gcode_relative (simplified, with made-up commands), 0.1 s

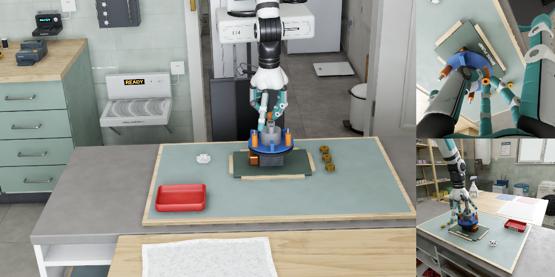R 522 12 150, 0 0 -100, 5 100 0, 12, tips 0 -13 146, 103 -34 137, 8 11 146, -9 12 146, -102 -33 139. Base. Camera 2062 -191 849, -90 1 -44, 4 100 -6

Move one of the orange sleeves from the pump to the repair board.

G91 G1 X-0.2 Y1.6 Z10.5 A0.0 B0.0 C0.0 S0.0
